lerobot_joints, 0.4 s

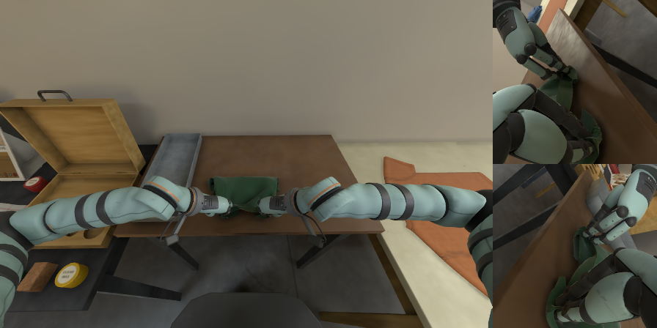R joints 62 60 -66 136 65 -62 28, 379 -62 23, 27 0 -96, 18 98 5, 0, tips 12 33 106, 19 42 106, 3 39 106. L joints 52 58 -54 136 71 -68 20, 379 72 24, 26 -1 -97, -17 98 -5, 0, tips 13 -34 104, 18 -45 106, 4 -43 105. Torso joints 211. Base. Head 0 39. Camera 164 0 480, 66 0 -75, 0 -100 0
{"right_j1.pos": 62.3, "right_j2.pos": 59.9, "right_j3.pos": -65.9, "right_j4.pos": 136.4, "right_j5.pos": 64.8, "right_j6.pos": -61.6, "right_j7.pos": 27.6, "right_grip.pos": 0, "right_thumb_x.pos": 11.7, "right_thumb_y.pos": 33.0, "right_thumb_z.pos": 106.0, "right_index_x.pos": 18.9, "right_index_y.pos": 42.2, "right_index_z.pos": 105.6, "right_middle_x.pos": 3.5, "right_middle_y.pos": 39.0, "right_middle_z.pos": 106.1, "left_j1.pos": 51.8, "left_j2.pos": 57.9, "left_j3.pos": -53.7, "left_j4.pos": 136.4, "left_j5.pos": 71.1, "left_j6.pos": -68.1, "left_j7.pos": 19.8, "left_grip.pos": 0, "left_thumb_x.pos": 13.1, "left_thumb_y.pos": -33.8, "left_thumb_z.pos": 104.2, "left_index_x.pos": 17.7, "left_index_y.pos": -44.6, "left_index_z.pos": 105.8, "left_middle_x.pos": 4.0, "left_middle_y.pos": -42.7, "left_middle_z.pos": 104.9, "t1.pos": 210.6, "forward.pos": 0.0, "left.pos": 0.0, "turn_left.pos": 0.0, "pan.pos": -0.1, "tilt.pos": 38.9}

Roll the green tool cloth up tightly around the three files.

{"right_j1.pos": 62.0, "right_j2.pos": 59.8, "right_j3.pos": -66.0, "right_j4.pos": 136.1, "right_j5.pos": 64.4, "right_j6.pos": -61.4, "right_j7.pos": 27.2, "right_grip.pos": 0, "right_thumb_x.pos": 13.7, "right_thumb_y.pos": 52.6, "right_thumb_z.pos": 99.3, "right_index_x.pos": 16.2, "right_index_y.pos": 29.7, "right_index_z.pos": 100.7, "right_middle_x.pos": 4.0, "right_middle_y.pos": 33.4, "right_middle_z.pos": 102.8, "left_j1.pos": 51.5, "left_j2.pos": 57.7, "left_j3.pos": -53.9, "left_j4.pos": 136.0, "left_j5.pos": 70.7, "left_j6.pos": -67.9, "left_j7.pos": 19.5, "left_grip.pos": 0, "left_thumb_x.pos": 13.3, "left_thumb_y.pos": -38.4, "left_thumb_z.pos": 102.7, "left_index_x.pos": 17.2, "left_index_y.pos": -40.3, "left_index_z.pos": 104.3, "left_middle_x.pos": 4.0, "left_middle_y.pos": -41.0, "left_middle_z.pos": 104.2, "t1.pos": 210.6, "forward.pos": 0.1, "left.pos": -0.1, "turn_left.pos": 0.0, "pan.pos": -0.1, "tilt.pos": 38.9}
